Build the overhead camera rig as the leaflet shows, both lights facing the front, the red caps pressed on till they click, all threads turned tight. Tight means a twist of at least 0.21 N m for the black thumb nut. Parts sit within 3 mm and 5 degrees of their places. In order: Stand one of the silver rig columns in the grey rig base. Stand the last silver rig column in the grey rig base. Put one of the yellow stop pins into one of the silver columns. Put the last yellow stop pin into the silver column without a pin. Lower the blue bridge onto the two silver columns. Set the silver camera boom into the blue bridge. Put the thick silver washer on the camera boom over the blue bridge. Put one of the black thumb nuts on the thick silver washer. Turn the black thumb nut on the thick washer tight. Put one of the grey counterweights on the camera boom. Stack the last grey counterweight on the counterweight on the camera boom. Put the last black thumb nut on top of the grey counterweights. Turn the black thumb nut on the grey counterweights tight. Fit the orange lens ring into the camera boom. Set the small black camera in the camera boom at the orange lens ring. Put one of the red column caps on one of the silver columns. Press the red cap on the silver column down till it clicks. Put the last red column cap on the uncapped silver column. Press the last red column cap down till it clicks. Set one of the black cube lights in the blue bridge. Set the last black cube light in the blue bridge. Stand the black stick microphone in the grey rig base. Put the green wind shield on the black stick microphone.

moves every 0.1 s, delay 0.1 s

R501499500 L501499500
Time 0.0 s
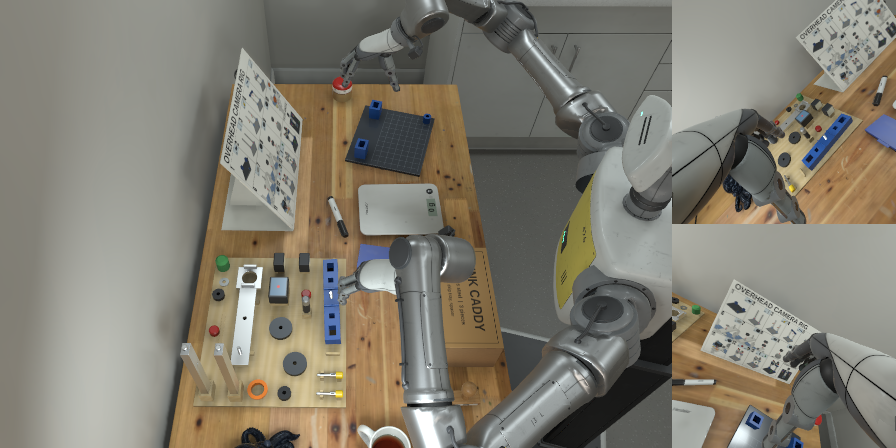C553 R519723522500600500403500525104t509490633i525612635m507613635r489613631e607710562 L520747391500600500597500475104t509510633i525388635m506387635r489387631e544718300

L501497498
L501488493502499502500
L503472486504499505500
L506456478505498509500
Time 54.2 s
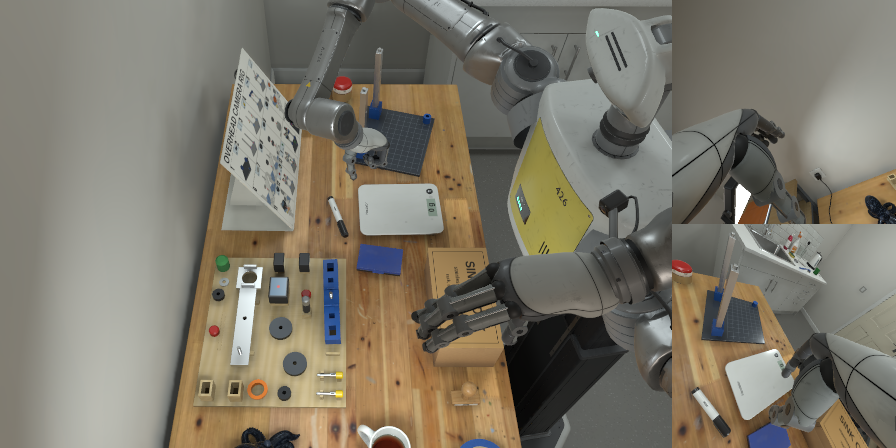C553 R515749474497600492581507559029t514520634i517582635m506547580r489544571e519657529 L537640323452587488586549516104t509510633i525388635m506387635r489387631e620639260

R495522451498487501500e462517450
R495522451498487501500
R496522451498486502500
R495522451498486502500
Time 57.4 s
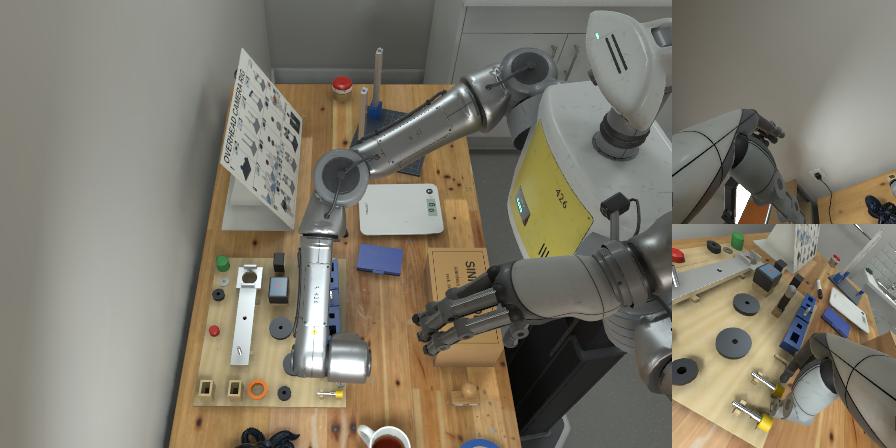C553 R502798372500598481501519598014t515529634i517571636m507547580r489544571e503698426 L537641323452587489586549516104t509510633i525388635m506387635r489387631e620639260

R501501501t501505500i501494500
Ri501493500
Rt501504500i501492499
Rt501505500i501491499
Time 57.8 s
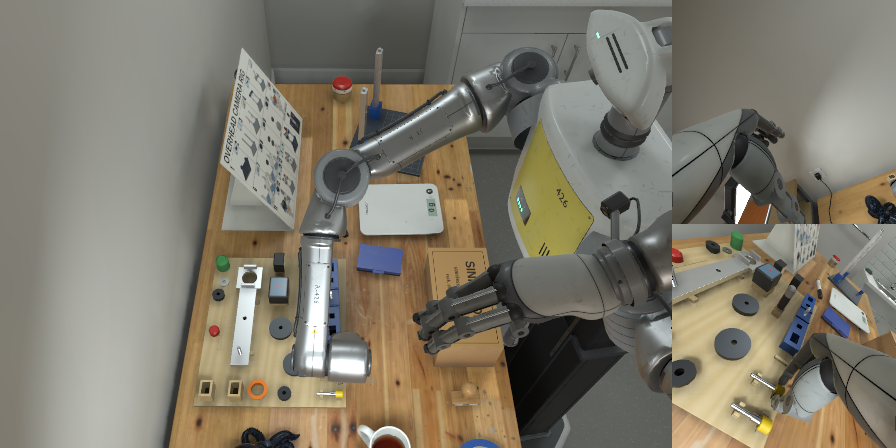C553 R502798373499598481501519598007t516534634i517567637m507547580r489544571e503698426 L537640323452587489586549516104t509510633i525388635m506387635r489387631e620639260

Rt500502500i500494499
Rt501509497i502489496m500500499
Rt502521492i504478491m500500497r500500497
Rt503531486i506469484m500500496
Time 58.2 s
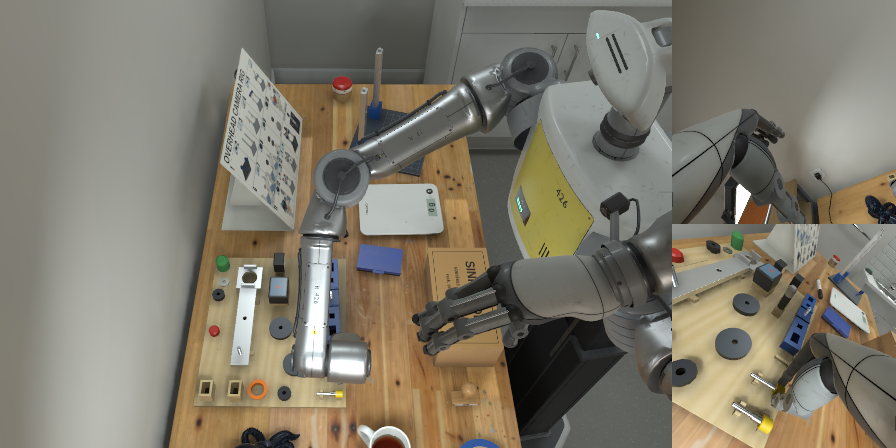C553 R501798373499598481501519598004t516535635i517563636m507547580r489544571e503698426 L537641323452587489586549516104t509510633i525388635m506387635r489387631e620639260

Rt504531487i506469485r500500497
R501491500t503530487m500500497r500500497
R501479502t503530487m500500497r500500497
R504471515498500500500t503530487m500500497r500500497
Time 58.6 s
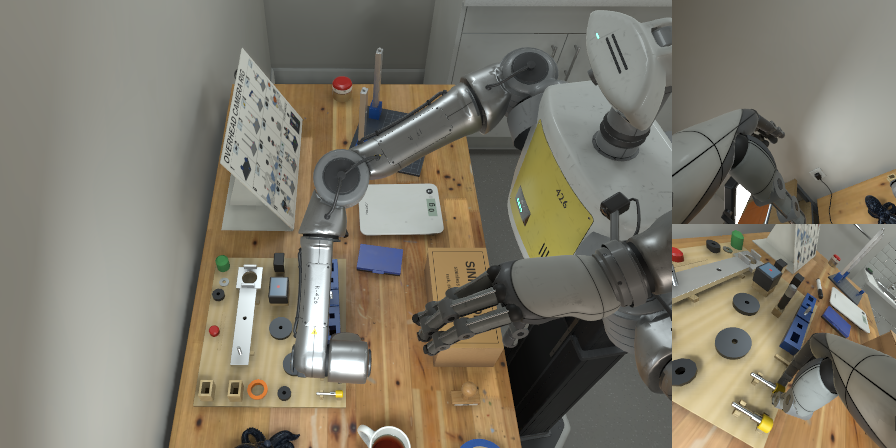C553 R502797372499598481500519598002t516537634i517562636m507547576r489544567e502697426 L537641323452587489586549516104t509510633i525388635m506387635r489387631e620639260

R508469532497501500500t503530487m500500497r500501497
R512473546496503500500t503530487m500500497r500501497
R513478553496503500500t503530487m500500497r500501497
R514483556497503499500t503530487m500500497
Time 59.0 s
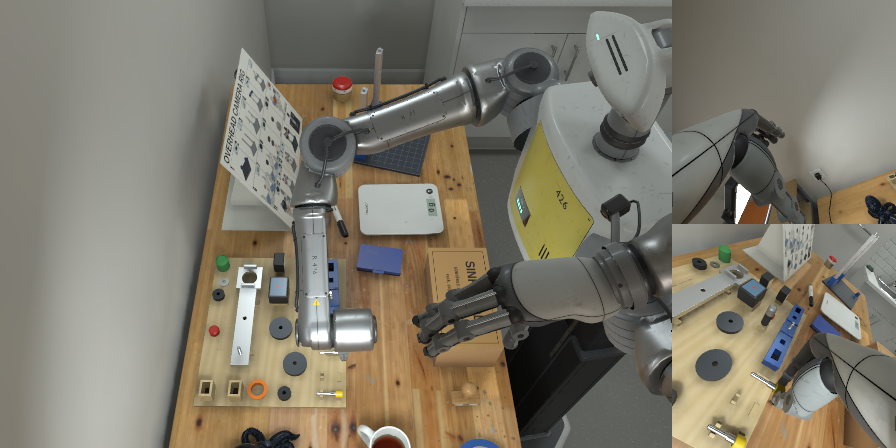C553 R504785383498597477502523597002t516537634i517562636m507548573r489544563e495687440 L537641323452587489586549516104t509510633i525388635m506387635r489387631e620639260

R514485556497503499500t503530487m500500497r500501498
R515487556497503500500t503530487m500501497
R515488556497503500500t503530487r500502499
R515489557497503500500t503530487
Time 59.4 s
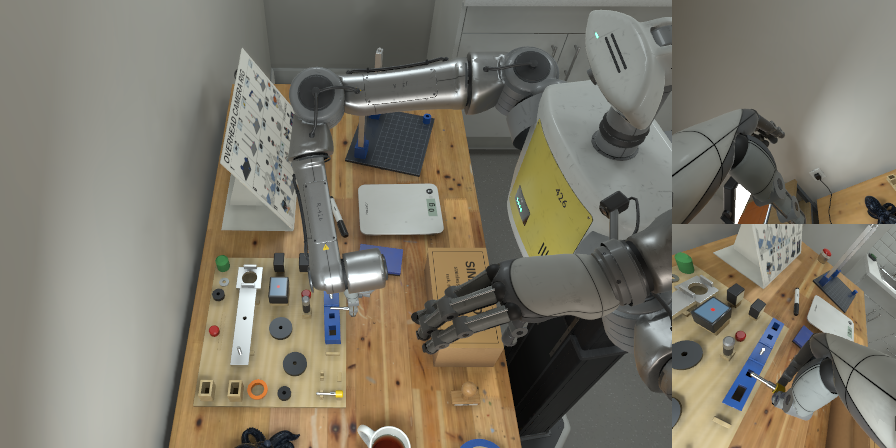C553 R510779406496596471506529595002t516537634i517562636m507548569r489545561e492679463 L537640323452587489586549516104t509510633i525388635m506387635r489387631e620639260

R514489558497503500500t503530487
R514490558497503500500t503530487e511483557
R515491558497503499500t503530487e515483558
R515491556497503500500t503530487e520483560
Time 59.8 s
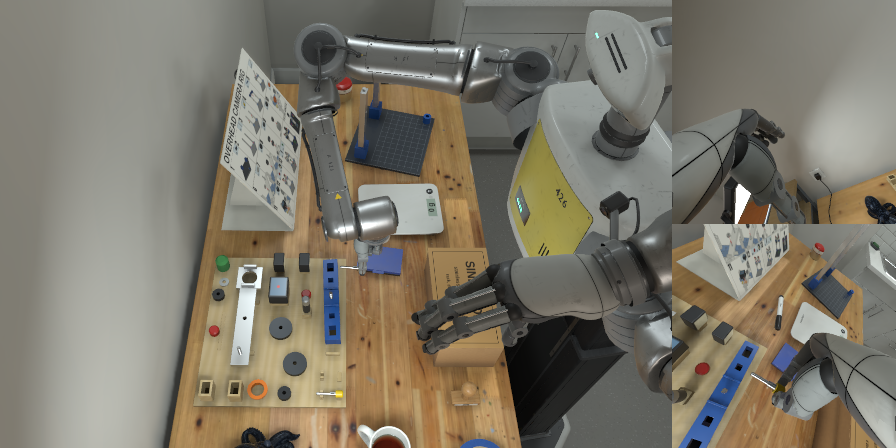C553 R515774430494594466510535593002t516537634i517562636m507549568r489547560e494672487 L537640323452587489586549516104t509510633i525388635m506387635r489387631e620639260

R515491557496503500500t503530487e528484562
R514491557496503500500t503530487e535482563
R514491556497502500500t503530487
R514492556497502500500t503530487
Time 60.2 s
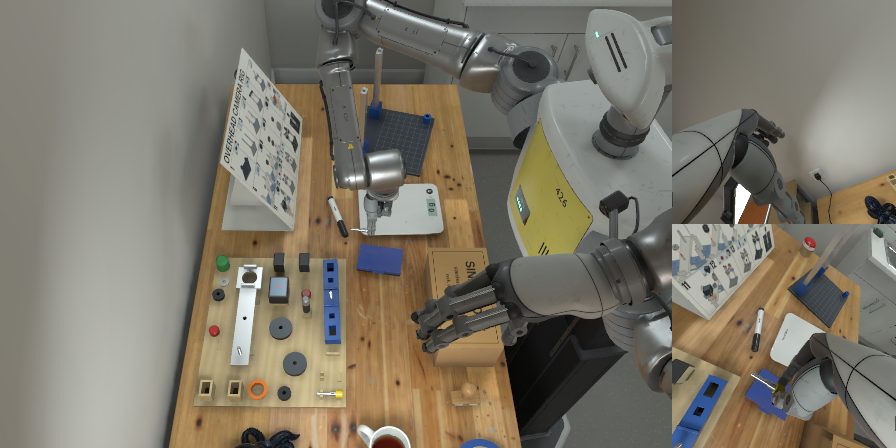C553 R521771453493591460513541590002t516537634i517562636m507549568r489547560e506665514 L537640323452587489586549516104t509510633i525388635m506387635r489387631e621639260

R514492556497503500500t503530487
R514492556497503501500t503530487
R514492556496503501500t503530487
R513493556496503500500t503530487
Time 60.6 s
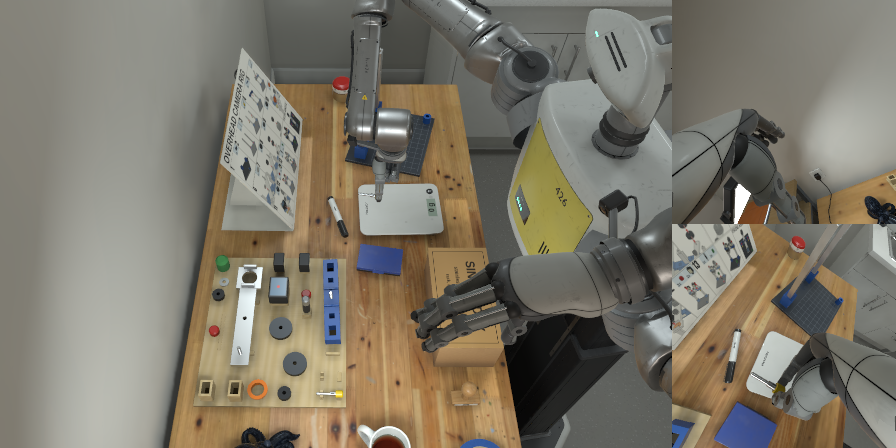C553 R526767477491589455516546588002t516537634i517562636m507549568r489547560e531657540 L537640324452587489586549516104t509510633i525388635m506387635r489387631e620639260

R513493556497503500500t503530487
R513493556497503501500t503530487
R512493556497503501500t503530487
R512493556496503501500t503530487
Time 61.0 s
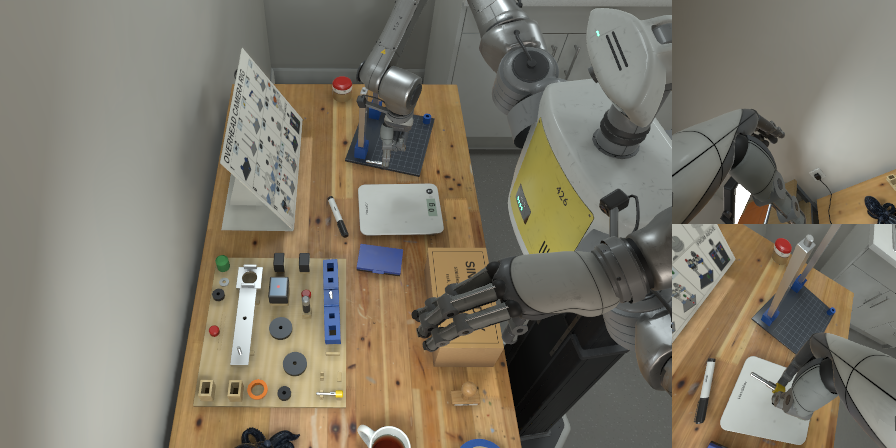C553 R531764501488586451520551584002t516537634i517562636m507549568r489547560e567650555 L537640324452587489586549516104t509510633i525388635m506387635r489387631e620639260

R511493556496503501500t503530487
R510493555497503501500t503530487
R507493553497502501500t503530487e539495496
R501495540497502501500t503530487e521500497
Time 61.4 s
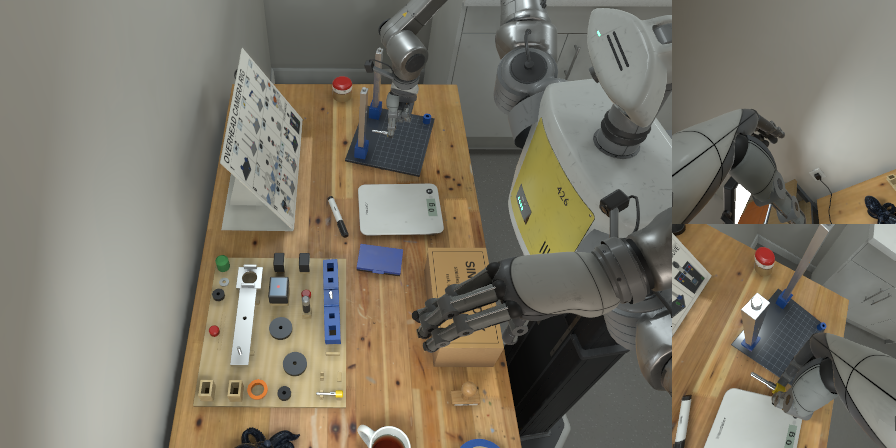C553 R535761525485583447523555580002t516537634i517562636m507549568r489547560e593646556 L537640324452587489586549516104t509510633i525388635m506387635r489387631e620639260

R493498523t503530487e504502500
R492499510t503530487
Rt502530487
Rt502530487
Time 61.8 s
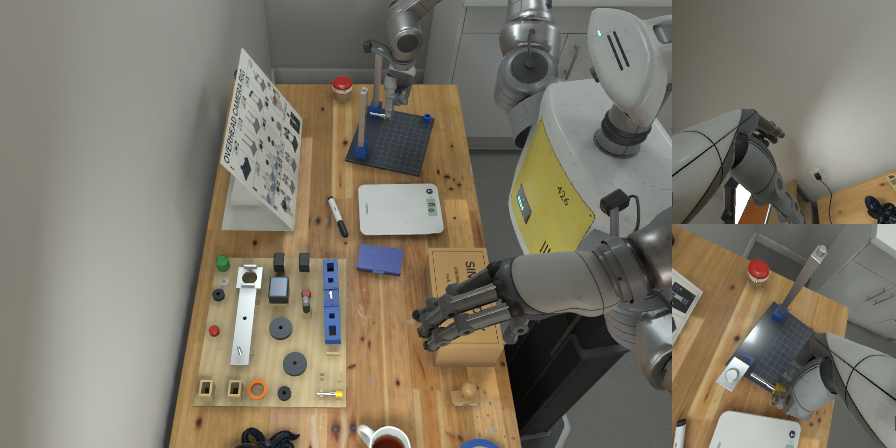C553 R533760537484581444524558578002t516537634i517562636m507549568r489547560e598646555 L537640324452587489586549516104t509510633i525388635m506387635r489387631e620639260

Rt502530487
Rt502530487
R500498500t502530487
R498497500t502530487
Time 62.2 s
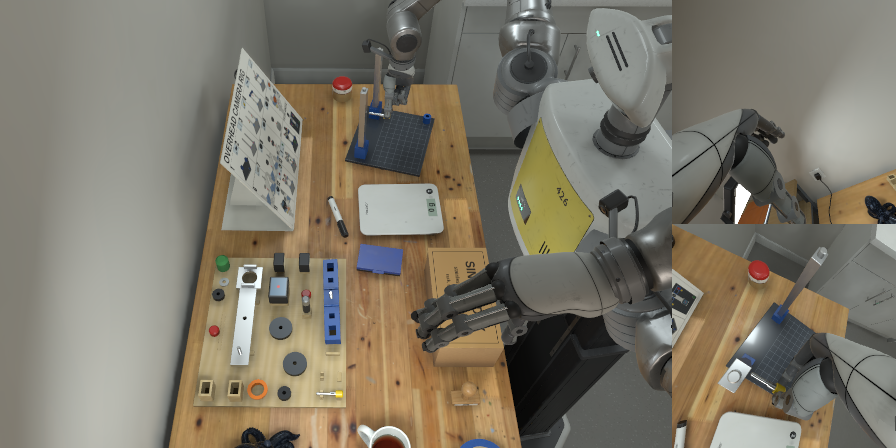C553 R533760537484582445524558578002t516537634i517562636m507549568r489547560e598646555 L537640324452587489586549516104t509510633i525388635m506387635r489387631e620639260

R496498500t502530487
R496499500t502530487
R496499500t502530487
R496498501t502530487
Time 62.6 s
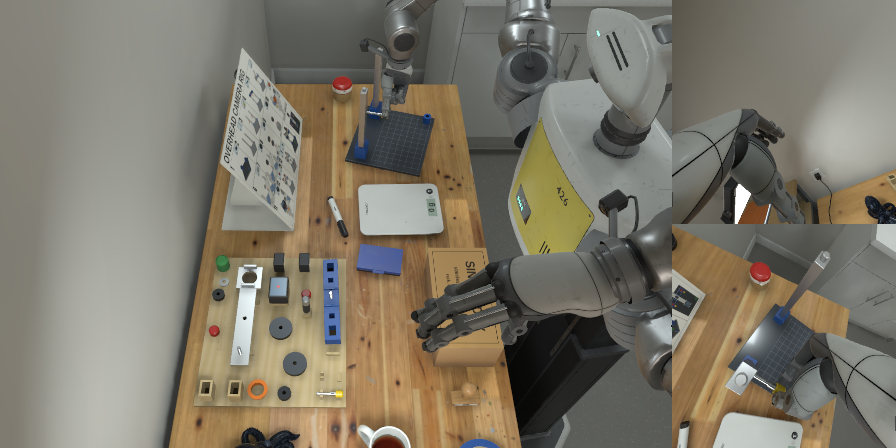C553 R531760537484582445524558578002t516537634i517562636m507549568r489547560e597646556 L537640324452587489586549516104t509510633i525388635m506387635r489387631e620639260

R496499502t502530487
R496499502t502530487
R496499501t502530487
R496499500t502530487
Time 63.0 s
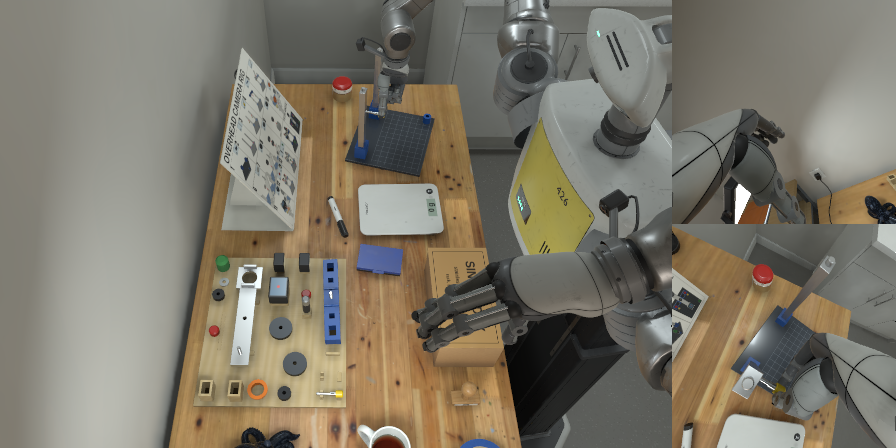C553 R529760538484582445524558578003t516537634i517562636m507549568r489547560e595646556 L537640324452587489586549516104t509510633i525388635m506387635r489387631e620639260

R496499500t502530487
R496499501t502530487
R496499502t502530487
R496499501t502530487
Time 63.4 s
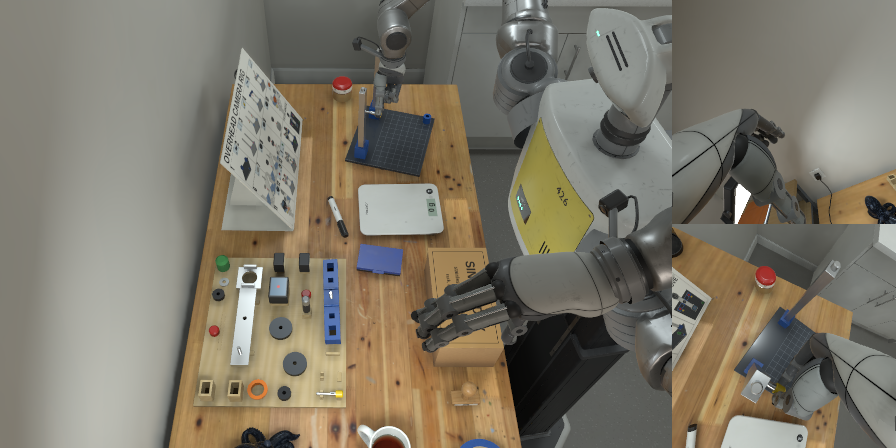C553 R527760538484582445524558578002t516537634i517562636m507549568r489547560e593646556 L537640324452587489586549516104t509510633i525388635m506387635r489387631e620639260

R496499501t502530487
R496499501t502530487
R496499501t502530487
R496499501t502530487
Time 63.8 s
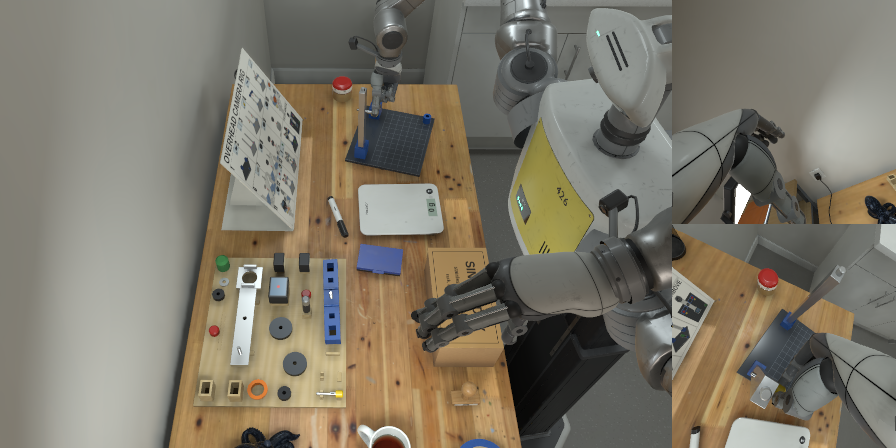C553 R525760539484582445524558578003t516537634i517562636m507549568r489547560e592647556 L537640324452587489586549516104t509510633i525388635m506387635r489387631e620639260

Rt502530487
R500499500t502530487
Rt502530487
Rt502530487
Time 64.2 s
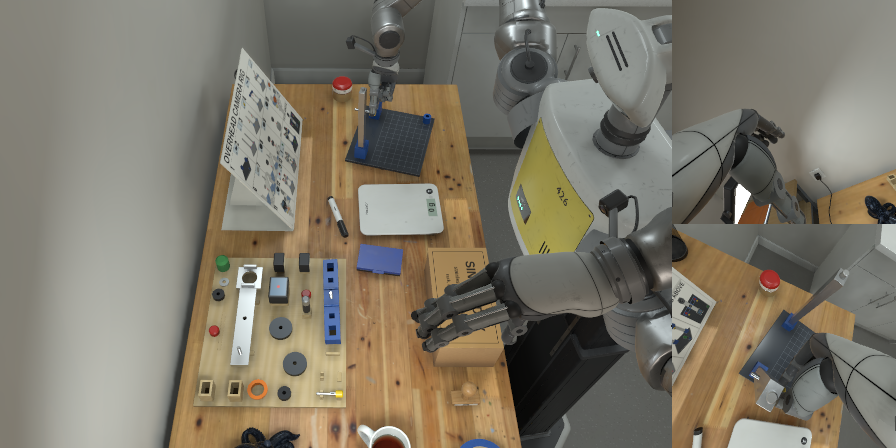C553 R523760539484582445524558578003t516537634i517562636m507549568r489547560e590647556 L537640324452587489586549516104t509510633i525388635m506387635r489387631e620639260

Rt502527489i506472487
Rt500513496i502487495
Rt500499500i500501500
hold
hold
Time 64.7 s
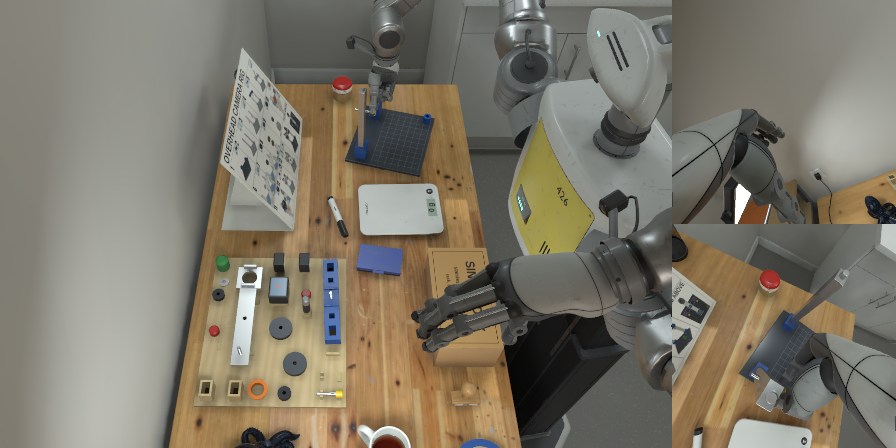C553 R523760539484582445524558578004t516536634i517563636m507549568r489547560e590647556 L537640324452587489586549516104t509510633i525388635m506387635r489387631e620639260

Rt500500499i500500499
Rt500499500i500501500
Rt499495500i499506500m500500502r500499502
Rt499491500i499511499m500501504r500498505
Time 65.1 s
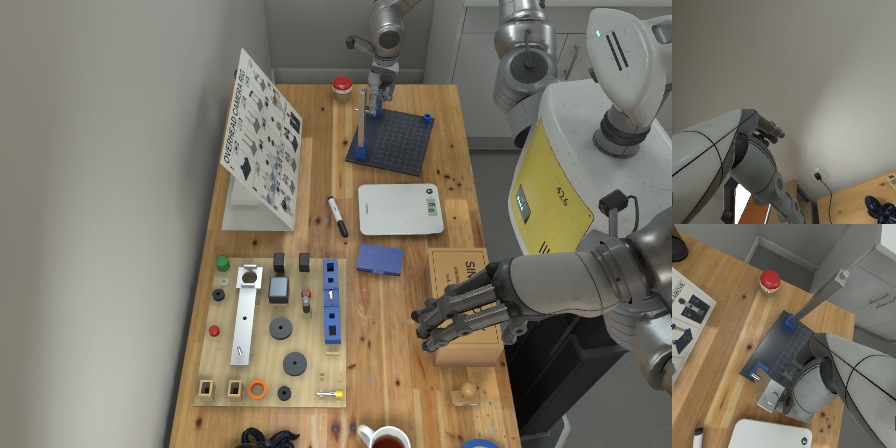C553 R523760539484582445524558578007t516534634i517564636m507549568r489547560e590647556 L537640324452587489586549516104t509510633i525388635m506387635r489387631e620639260

Rt498490500i499512499m500499507r500499506
Rt499490500i500511500m500496506r500499506
Rt499493500i500508500m500497505r500499505
Rt499496500m500499504r500498504
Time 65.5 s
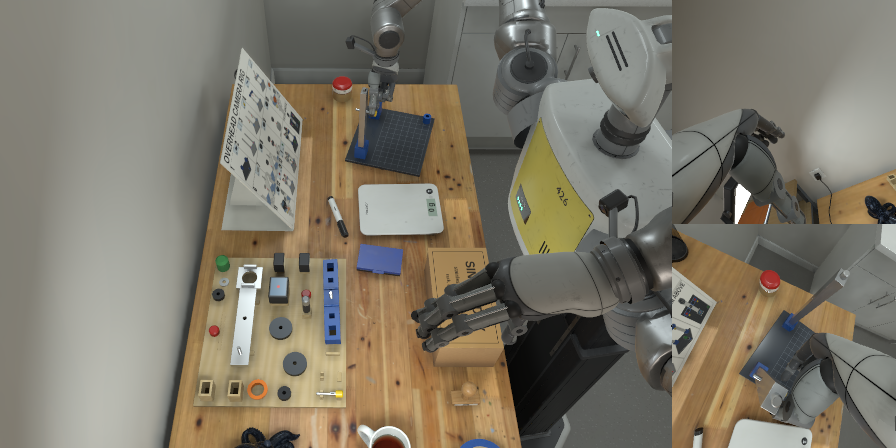C553 R523760540484582445524558578022t514524634i516577635m507547575r489545566e590647556 L537640324452587489586549516104t509510633i525388635m506387635r489387631e620639260

Rt500499500i500502500m500501504r500499503
hold
R509499497m500501502r500500501
R519499493
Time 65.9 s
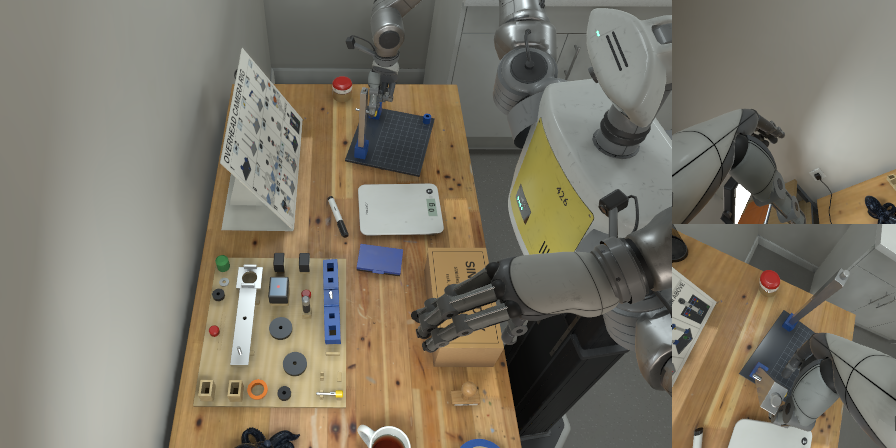C553 R523760540484582445524558578028t514520634i516582635m507546579r489544571e590647556 L537640324452587489586549516104t509510633i525388635m506387635r489387631e620639260

R523501479501499500500
R520503462502498500500e501500500
R511504450503497499500e484503502
R502505446504497499500e467505503
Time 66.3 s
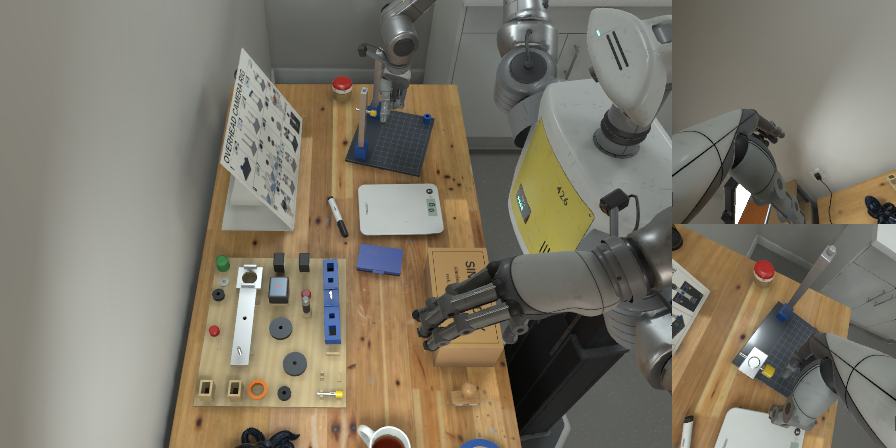C553 R531761531484582446523557579028t514520634i516582635m507547580r489544571e594646556 L537640324452587488586549516104t509510633i525388635m506387635r489387631e620639260

R497506445504497499500
R494506445503498499500
R494506445503498499500
R494506445504497499500
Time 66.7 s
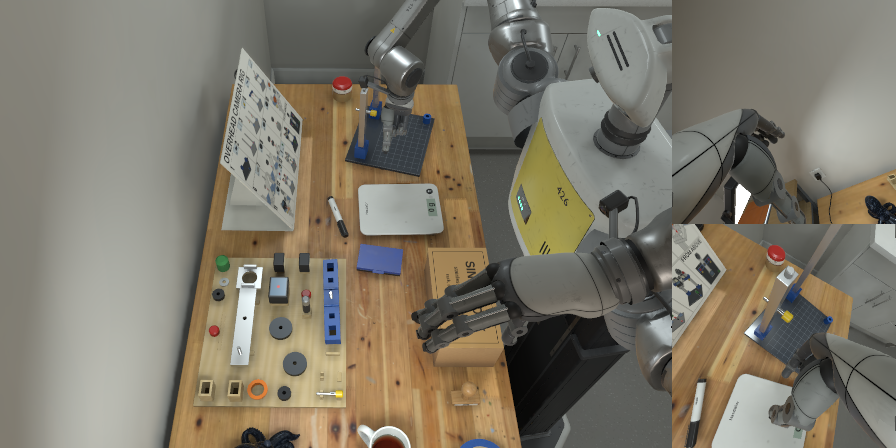C553 R531763508487585450521552583028t514520634i516582635m507547580r489544571e576649556 L537640323452587489586549516104t509510633i525388635m506387635r489387631e620639260

R494505445504497499500
R493505445503498499500e420517469
R492506445503498499500e420518459
R491507446504497500500e425520452 Le496502498
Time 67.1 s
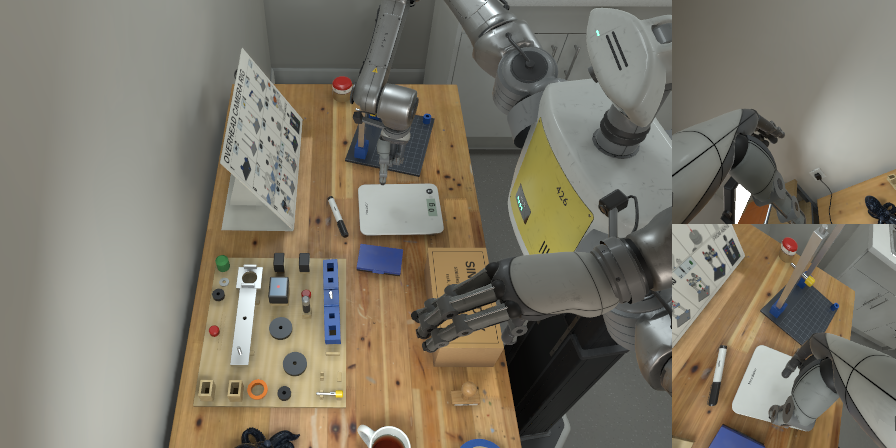C553 R528766485489588454518547586028t514520634i516582635m507547580r489544571e543655547 L537640324452587488586549516104t509510633i525388635m506387635r489387631e621639260

R491507446504497500500e432522447
R491506446503498499500e441521442
R491506446503498499500
R491506447503497500500
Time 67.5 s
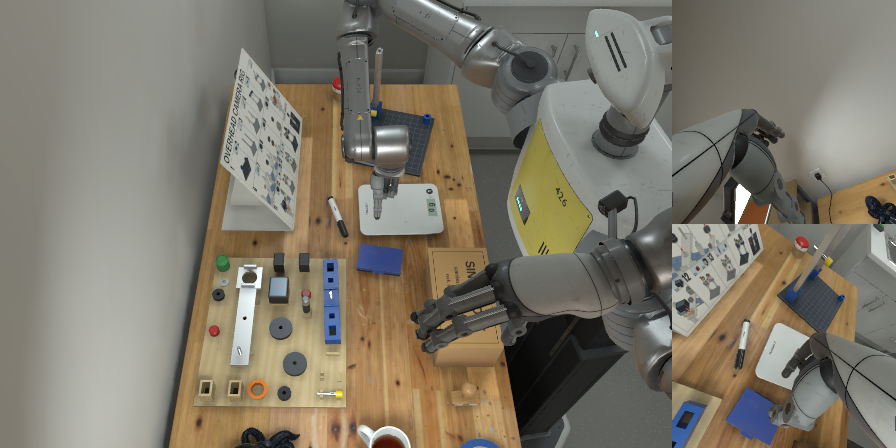C553 R523769462492591459515542590028t514520634i516582635m507547580r489544571e513664525 L537640323452587488586549516104t509510633i525388635m506387635r489387631e620639260

R491507446503497500500
R490507446503497500500
R489507447503498500500e477514441
R489507447503498500500
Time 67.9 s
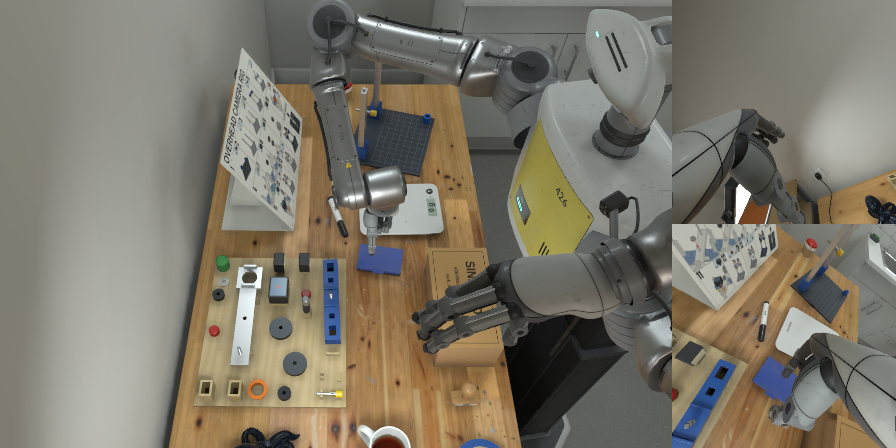C553 R519772439494593464512537592028t514520634i516582635m507547580r489544571e498673499 L537640323452587488586549516104t509510633i525388635m506387635r489387631e620639260

R490507448503497500500
R490508448503497499500
R489508448503497500500
R489507448502497500500
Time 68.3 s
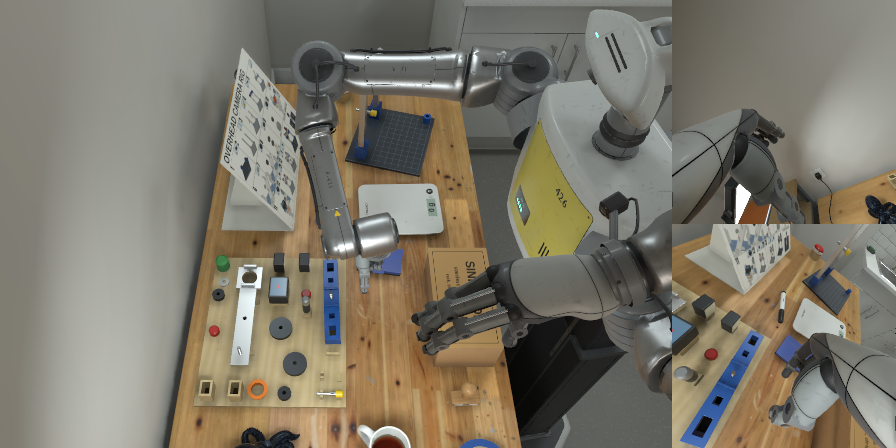C553 R514776416496595469509531595028t514520634i516582635m507547580r489544571e492679474 L537640323452587489586549516104t509510633i525388635m506387635r489387631e620639260

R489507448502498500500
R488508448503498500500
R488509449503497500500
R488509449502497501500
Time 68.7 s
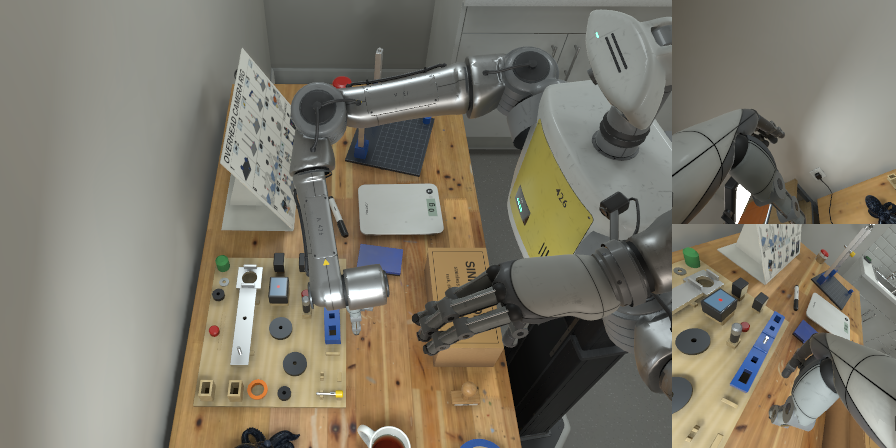C553 R509780393499597474506526596028t514520634i516582635m507547580r489544571e493685451 L537640323452587489586549516104t509510633i525388635m506387635r489387631e620639260

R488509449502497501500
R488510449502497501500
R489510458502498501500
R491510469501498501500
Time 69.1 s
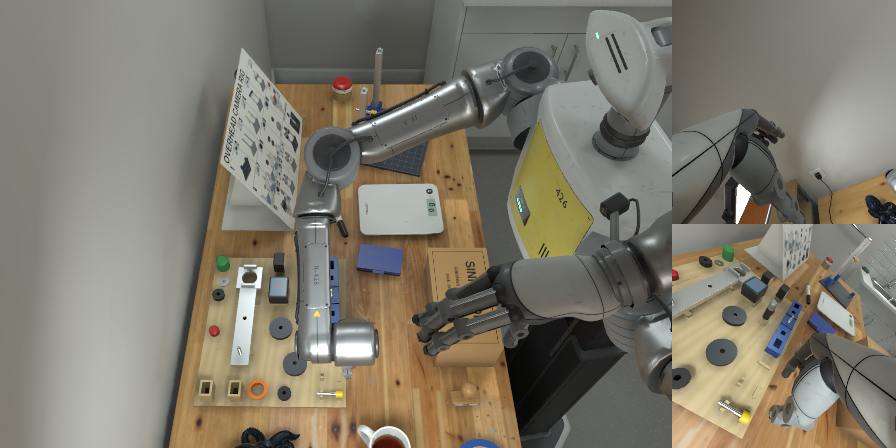C553 R504784370501598479502521598028t514520634i516582635m507547580r489544571e500691429 L537641323452587489586549516104t509510633i525388635m506387635r489387631e620639260

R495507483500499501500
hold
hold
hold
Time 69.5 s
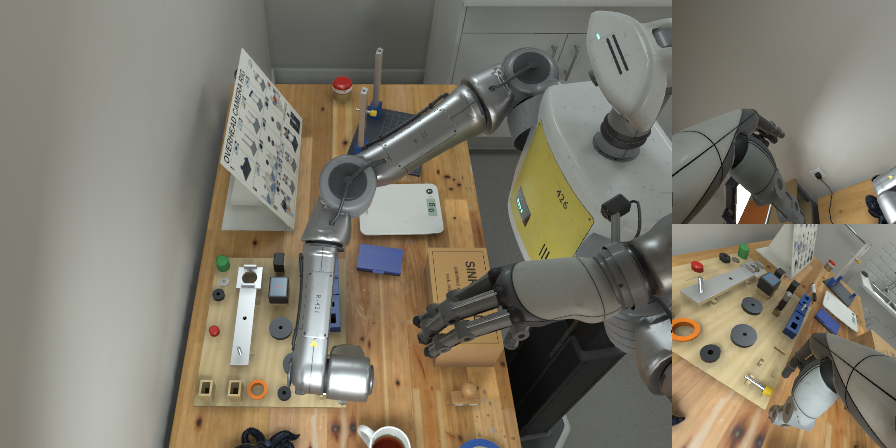C553 R502787361501598481501519598028t514520634i516582635m507547580r489544571e505695419 L537641322452587489586549516104t509510633i525388635m506387635r489387631e620639260

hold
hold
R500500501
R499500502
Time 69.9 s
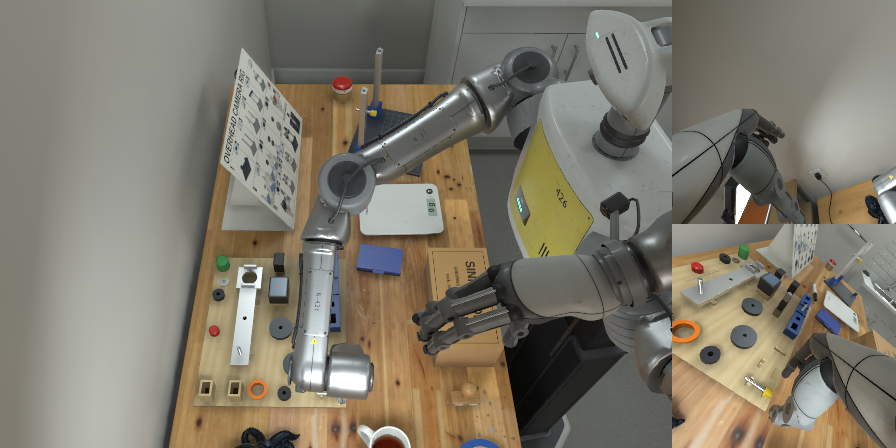C553 R502787362500598481500519598028t514520634i516582635m507547580r489544571e505694420 L537641323452587489586549516104t509510633i525388635m506387635r489387631e620639260

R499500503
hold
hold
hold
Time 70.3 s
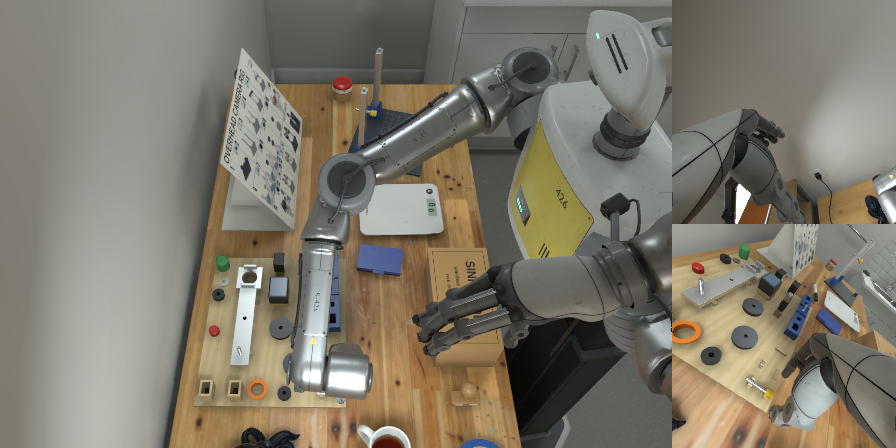C553 R501788362500598481500519598028t514520634i516582635m507547580r489544571e505695420 L537641323452587489586549516104t509510633i525388635m506387635r489387631e620639260

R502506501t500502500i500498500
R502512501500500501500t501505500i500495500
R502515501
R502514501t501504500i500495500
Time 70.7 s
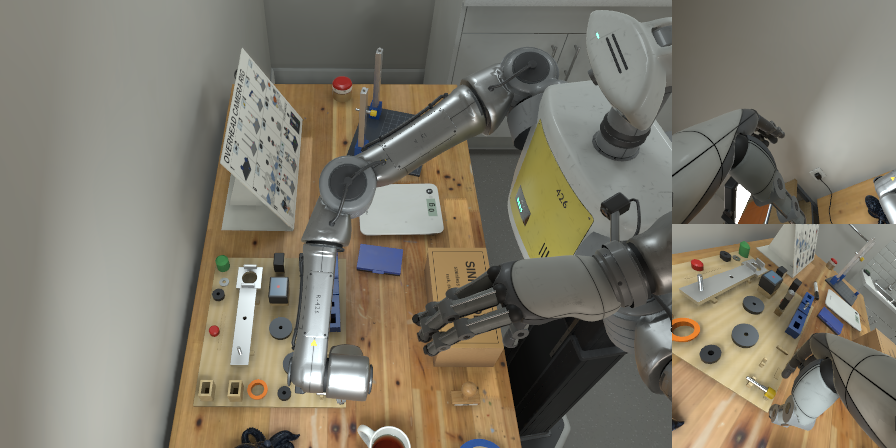C553 R502790362500598481500519598025t514522634i516580635m507547580r489544571e506696419 L537641323452587489586549516104t509510633i525388635m506387635r489387631e620639260

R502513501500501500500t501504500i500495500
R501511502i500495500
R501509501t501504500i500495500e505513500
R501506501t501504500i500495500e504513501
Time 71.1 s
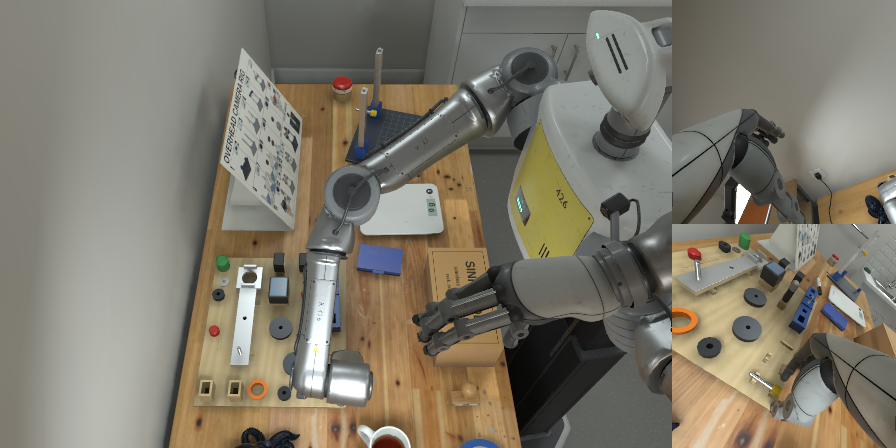C553 R502797362500598481501519598017t515527634i517574635m507547580r489544571e508701418 L537641323452587489586549516104t509510633i525388635m506387635r489387631e620639260

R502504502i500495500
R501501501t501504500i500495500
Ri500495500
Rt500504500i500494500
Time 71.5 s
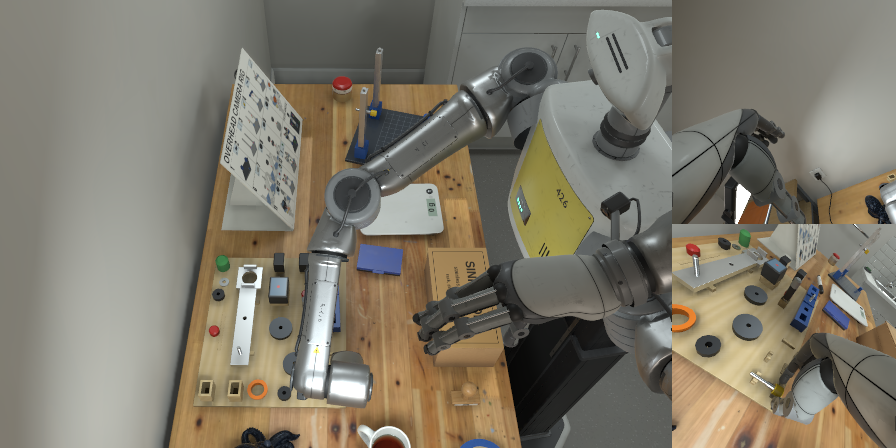C553 R502798362500598481501519598011t515531634i517569636m507547580r489544571e508704419 L537640323452587489586549516104t509510633i525388635m506387635r489387631e620639260

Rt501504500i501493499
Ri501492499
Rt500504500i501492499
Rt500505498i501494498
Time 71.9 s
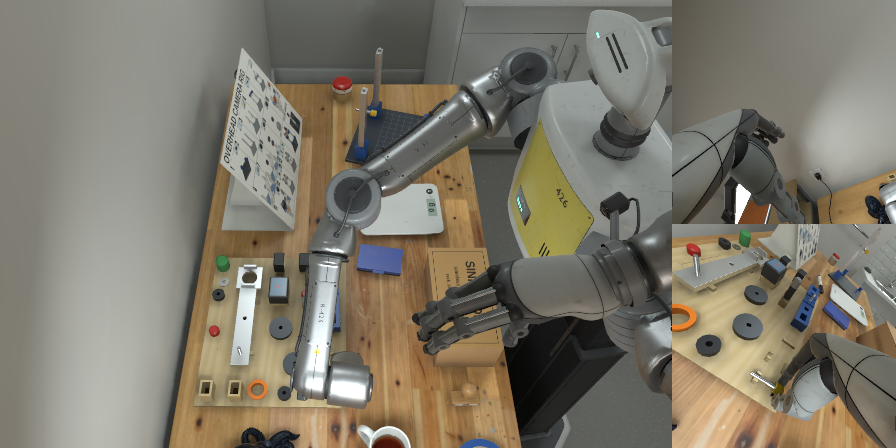C553 R502798362500598482501518598005t516535634i517564636m507547580r489544571e508704419 L537641323452587489586549516104t509510633i525388635m506387635r489387631e620639260

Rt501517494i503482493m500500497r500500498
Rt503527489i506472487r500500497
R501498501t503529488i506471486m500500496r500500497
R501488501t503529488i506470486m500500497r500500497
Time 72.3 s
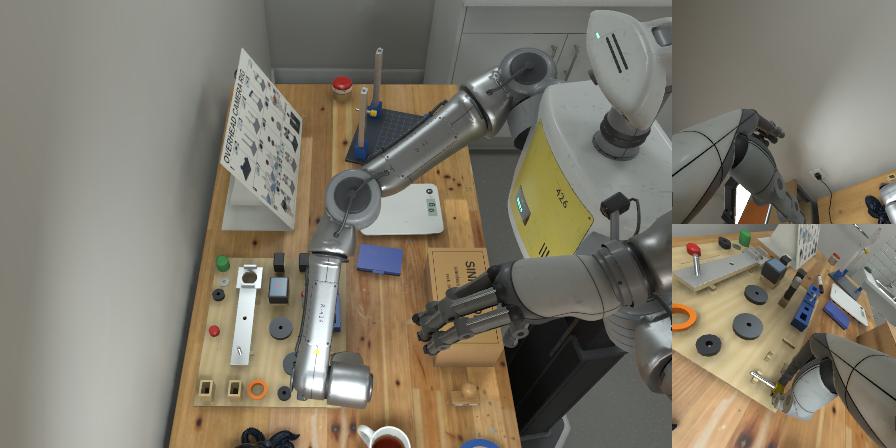C553 R502798362500598481501519598002t516537634i517563635m507547578r489544569e508704419 L537641323452587489586549516104t509510633i525388635m506387635r489387631e620639260

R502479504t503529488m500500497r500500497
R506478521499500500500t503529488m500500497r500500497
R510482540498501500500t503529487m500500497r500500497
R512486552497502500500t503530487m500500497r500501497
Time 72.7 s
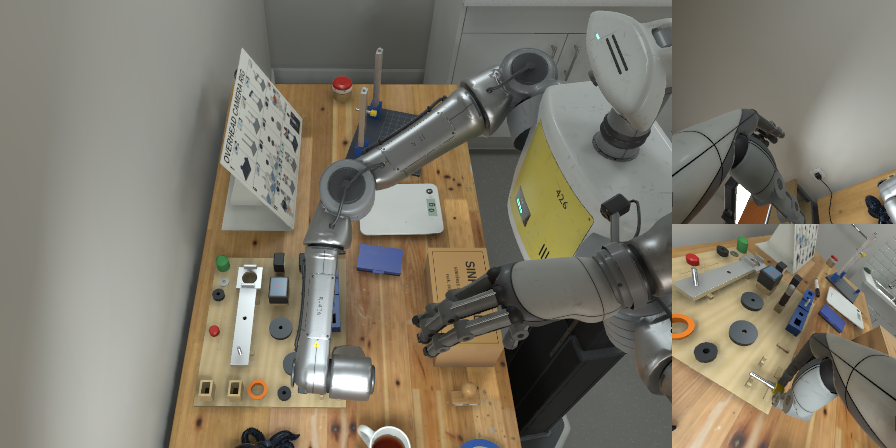C553 R503792365499598481501519598002t516536634i517562635m507547575r489544566e504699423 L537641322452587489586549516104t509510633i525388635m506387635r489387631e620639260

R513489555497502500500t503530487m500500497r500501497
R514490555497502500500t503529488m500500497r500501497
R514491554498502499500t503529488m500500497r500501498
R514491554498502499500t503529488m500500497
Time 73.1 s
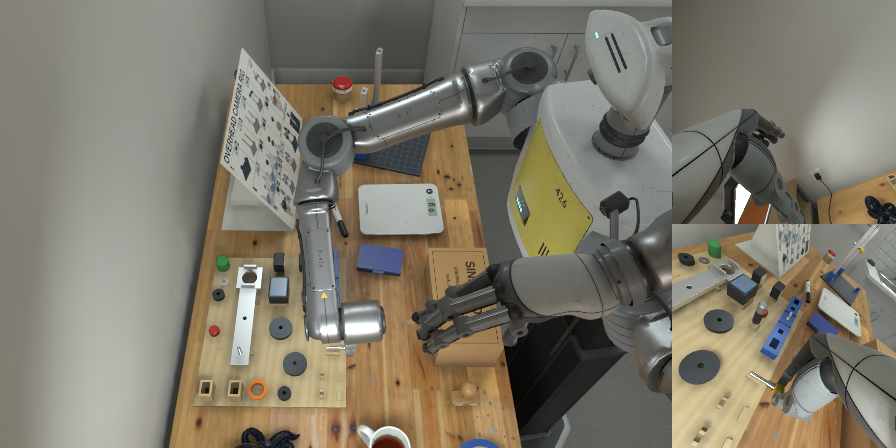C553 R508787387497597475503525597002t516537634i517562635m507548571r489545562e495693445 L537640323452587489586549516104t509510633i525388635m506387635r489387631e620639260

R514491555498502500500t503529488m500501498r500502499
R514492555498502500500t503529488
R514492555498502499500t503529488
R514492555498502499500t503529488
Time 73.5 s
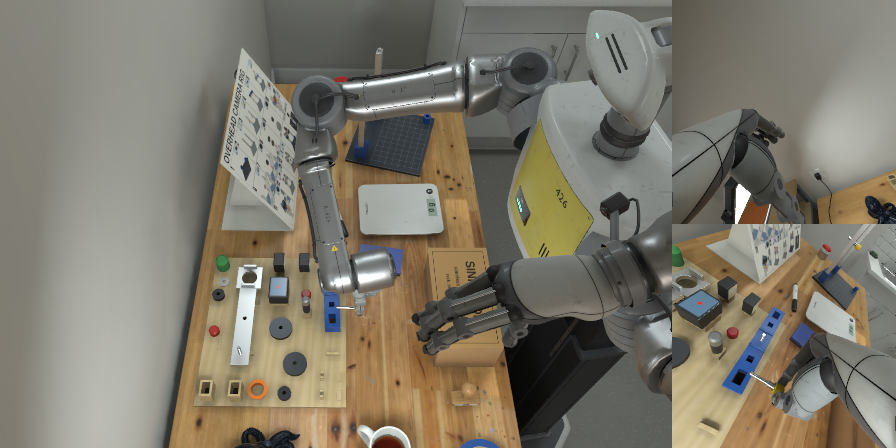C553 R513783409496596471506529595003t516537634i517562635m507549568r489547560e492688467 L537640323452587489586549516104t509510633i525388635m506387635r489387631e620639260

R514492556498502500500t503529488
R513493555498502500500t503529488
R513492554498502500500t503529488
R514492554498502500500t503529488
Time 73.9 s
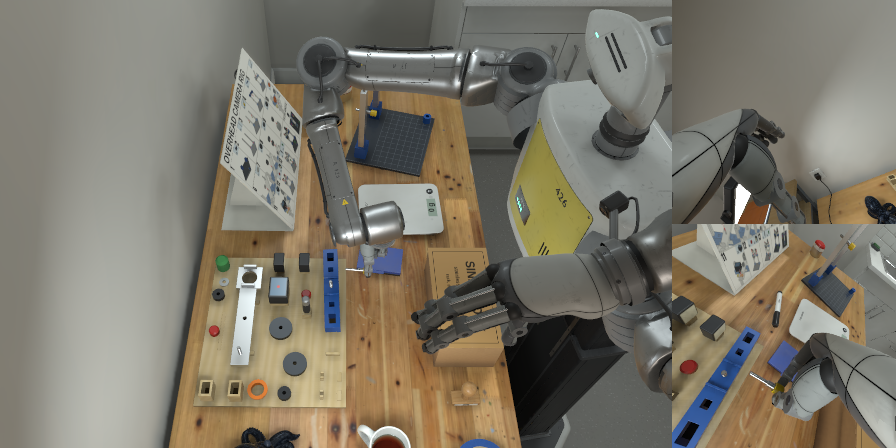C553 R518780432495594467508533594003t516537634i517562635m507549568r489547560e495682490 L537640323452587489586549516104t509510633i525388635m506387635r489387631e620639260

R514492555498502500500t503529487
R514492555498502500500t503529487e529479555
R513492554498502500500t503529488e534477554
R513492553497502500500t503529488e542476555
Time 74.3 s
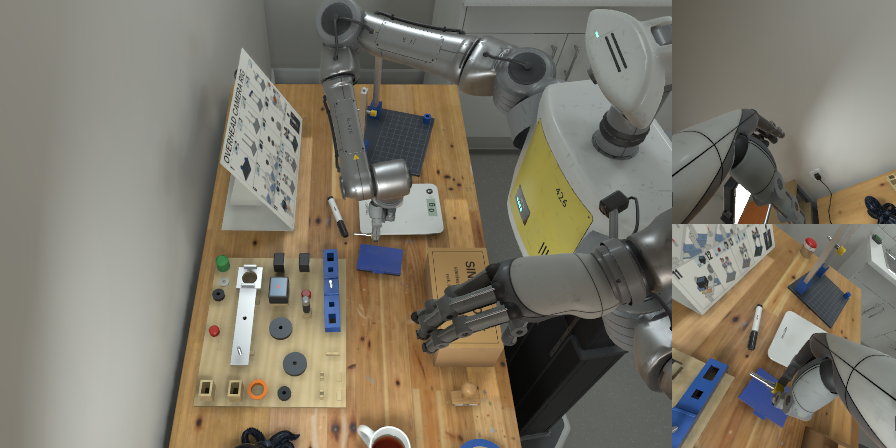C553 R524777454494593464511537592003t516537634i517562635m507549568r489547560e506675514 L537640323452587489586549516104t509510633i525388635m506387635r489387631e620639260

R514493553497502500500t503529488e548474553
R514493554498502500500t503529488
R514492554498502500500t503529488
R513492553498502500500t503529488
